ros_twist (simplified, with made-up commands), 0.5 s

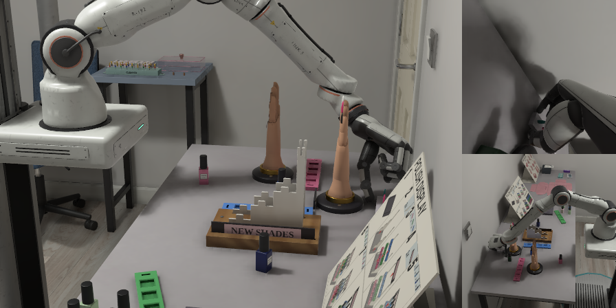R 801 73 21, -3 -50 -87, 100 -7 1, 27, tips 21 33 176, 22 100 178, 9 62 105, -14 57 94, -30 55 84. Base. Camera 694 -1384 627, -17 93 -33, 98 18 -1

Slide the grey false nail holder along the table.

twist: {linear: {x: 0.000, y: 0.001, z: -0.002}, angular: {x: 0.00, y: 0.00, z: 0.00}}
gripper: {position: 0.019}
thumb: {thumb_x: 0.001, thumb_y: 0.012, thumb_z: -0.001}
index: {index_x: 0.000, index_y: -0.016, index_z: 0.000}
middle: {middle_x: 0.000, middle_y: 0.000, middle_z: 0.000}
ring: {ring_x: 0.000, ring_y: 0.000, ring_z: 0.000}
little: {little_x: 0.000, little_y: 0.000, little_z: 0.000}
cmd_vel: {linear: {x: 0.000, y: 0.000}, angular: {z: 0.000}}
